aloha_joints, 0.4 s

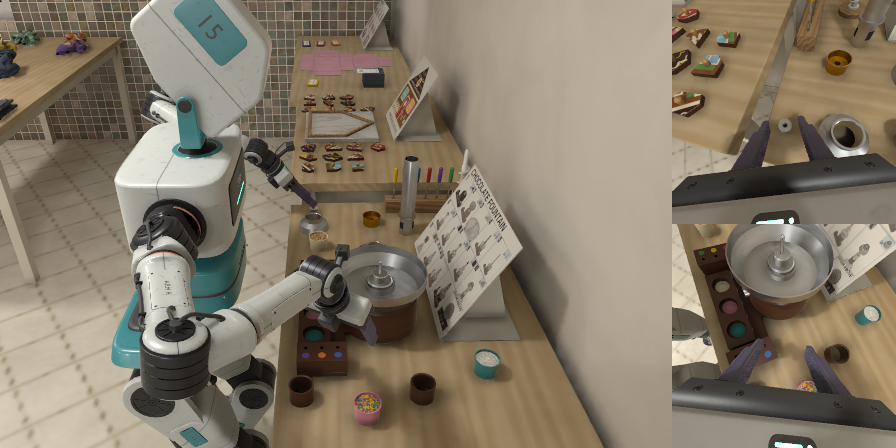R joints 113 75 -120 133 -88 51 -5, 387 -190 131, 25 43 -87, 87 -50 0, 78. L joints 86 132 -119 131 -141 31 46, 276 548 46, 60 24 -77, 37 -93 0, 52. Torso joints 330. Base. Camera 336 -1056 910, 1 86 -51, 100 -2 0
[1.495, 2.310, -2.076, 2.291, -2.467, 0.536, 0.811, 0.41, 1.972, 1.314, -2.086, 2.323, -1.544, 0.890, -0.083, 0.61, 0.330, 0.000, 0.000, 0.000]

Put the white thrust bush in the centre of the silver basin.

[1.586, 2.254, -2.184, 2.225, -2.545, 0.538, 0.854, 0.41, 1.972, 1.315, -2.087, 2.323, -1.543, 0.890, -0.083, 0.61, 0.330, 0.000, 0.000, 0.000]
